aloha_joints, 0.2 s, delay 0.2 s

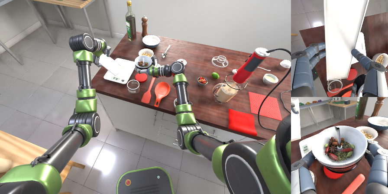R joints 4 21 88 70 -82 36, 738 -95 105, 82 45 -35, 48 -87 0, 99, tips 0 -57 145, 12 59 146, -12 58 147. L joints -4 39 88 22 -77 137, 770 144 157, 36 6 -93, 67 -72 21, 61, tips 0 38 145, 12 -40 146, -12 -40 146. Torso joints 633. Base. Head -9 56. Camera 106 -11 696, 55 -8 -83, -15 -99 0
[-0.070, 0.676, 1.543, 0.381, -1.336, 2.395, 0.48, 0.000, 0.038, 0.145, 0.012, -0.040, 0.146, -0.012, -0.040, 0.146, 0.073, 0.371, 1.534, 1.222, -1.424, 0.628, 0.78, 0.000, -0.057, 0.145, 0.012, 0.059, 0.146, -0.012, 0.058, 0.147, 0.633, 0.000, 0.000, 0.000, -0.149, 0.979]

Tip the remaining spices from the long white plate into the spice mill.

[-0.011, 0.570, 1.630, 0.361, -1.376, 2.679, 0.37, 0.000, 0.019, 0.142, 0.012, -0.024, 0.144, -0.012, -0.025, 0.144, 0.074, 0.369, 1.539, 1.221, -1.420, 0.631, 0.67, 0.000, -0.029, 0.145, 0.012, 0.036, 0.147, -0.012, 0.031, 0.147, 0.633, 0.000, 0.000, 0.000, -0.149, 0.979]
